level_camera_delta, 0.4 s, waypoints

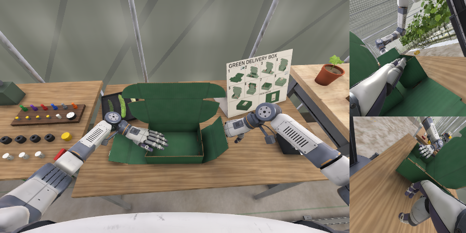R 258 633 338, 8 100 0, -100 8 2, 49, tips 15 15 125, 24 79 126, 6 79 125, -10 40 66, -21 39 60. L -122 678 315, 43 86 -26, -85 49 21, 28, tips 49 -106 74, 27 -144 97, 4 -154 102, -17 -145 97, -40 -123 85. Base. Head 0 53. Camera 1491, 0 79 61, 100 0 0

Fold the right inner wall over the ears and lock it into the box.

R447459500501500529501t500500500i499500500m500500499r500500500l501499500 L499513496496500501502t501501502i500500500m500500500r500500500 B500500500
